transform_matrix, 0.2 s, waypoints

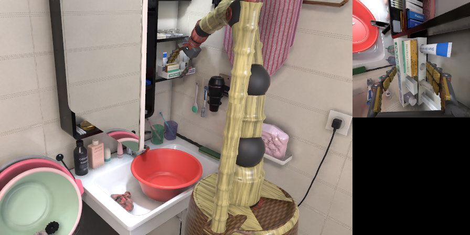R 672 -311 550, 58 0 -82, 82 0 58, 87. Camera -426 836 971, 63 -67 -40, -71 -70 6
matrix: -0.002 0.816 0.578 0.672 1.000 0.003 0.000 -0.311 -0.002 0.578 -0.816 0.550; gripper: 0.087

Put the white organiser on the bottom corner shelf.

matrix: -0.001 0.811 0.586 0.700 1.000 0.004 -0.004 -0.310 -0.006 0.586 -0.811 0.548; gripper: 0.078
